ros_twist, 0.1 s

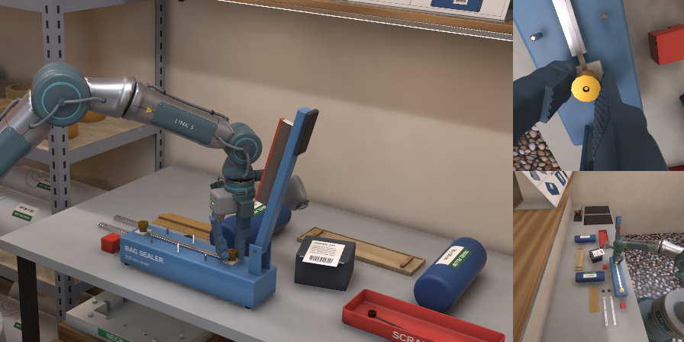R 385 -540 93, 0 0 -100, 69 -73 0, 22. Base. Camera -1101 -1032 854, 90 28 -34, 31 -95 4

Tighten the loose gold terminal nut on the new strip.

twist: {linear: {x: 0.000, y: 0.000, z: 0.000}, angular: {x: 0.02, y: 0.02, z: 0.00}}
gripper: {position: 0.032}
cmd_vel: {linear: {x: 0.000, y: 0.000}, angular: {z: 0.00}}
